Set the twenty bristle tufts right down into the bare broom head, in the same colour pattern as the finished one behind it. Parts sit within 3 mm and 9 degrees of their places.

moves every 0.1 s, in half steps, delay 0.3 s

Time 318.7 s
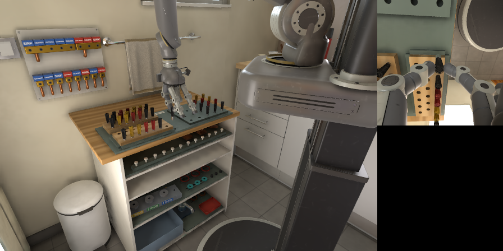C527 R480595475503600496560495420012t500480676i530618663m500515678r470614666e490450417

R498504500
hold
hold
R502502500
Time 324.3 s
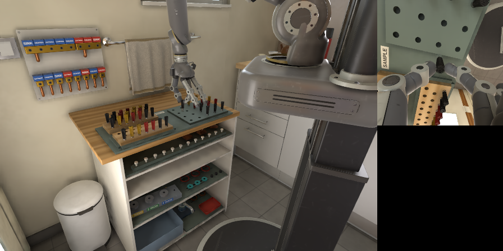C527 R489594497504600496573495432012t500481676i530611667m500517678r470613667e494452434

R426500432500510500500
R424502435500510500500
R424502433498510500500
R423500431500510500500
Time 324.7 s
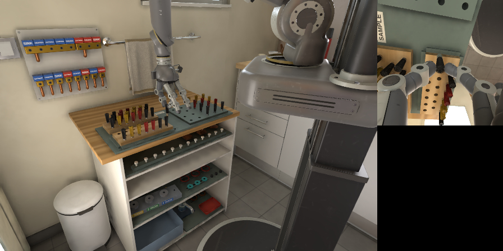C527 R474594483504600496568495426012t500481676i530611668m500517678r470611667e488453420

R424500433500510500500
R424500433
R426502434
R430506438
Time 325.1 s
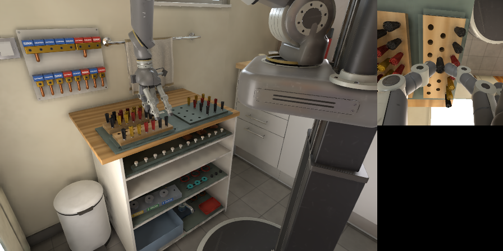C527 R454594466504600496561494421012t500481676i530611668m500517678r470611667e484457406

R437510445
R457516463
R478520481
R491514493500502502500
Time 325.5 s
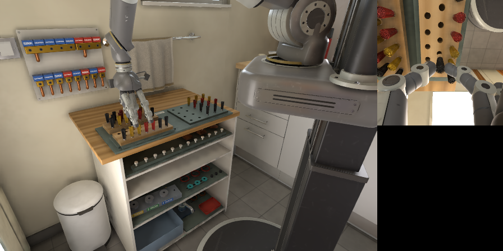C527 R441595455504600496561494421012t500481676i530611668m500517678r470611667e482462396

R498504498
hold
hold
R500502502
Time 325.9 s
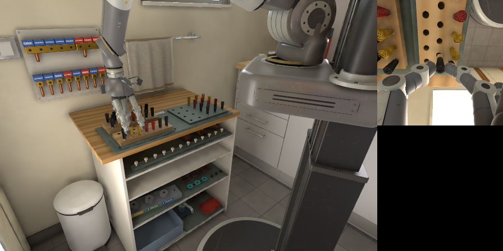C527 R437598452503600496560495420012t500481676i530611668m500517678r470611667e480465394

R498506504
R498510502
R500512500
R500508500
